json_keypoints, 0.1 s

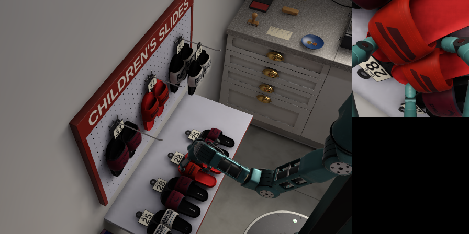R 488 -274 28, 15 -10 -98, 8 99 -9, 94, tips 0 -56 153, 48 28 152, -47 27 152. Camera 637 563 1444, -6 -61 -79, -99 10 -1
{"arm": {"points": [469.9, -262.0, 145.7, 483.2, -330.8, 32.8, 491.9, -217.4, 22.5], "thumb": [0.0, -55.8, 152.6], "index": [48.1, 27.8, 152.4], "middle": [-47.5, 27.4, 152.3]}}

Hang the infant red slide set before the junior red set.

{"arm": {"points": [469.6, -261.8, 145.6, 483.4, -327.9, 32.6, 491.6, -220.1, 22.6], "thumb": [0.0, -44.8, 152.6], "index": [40.8, 23.5, 152.4], "middle": [-40.6, 23.6, 152.3]}}
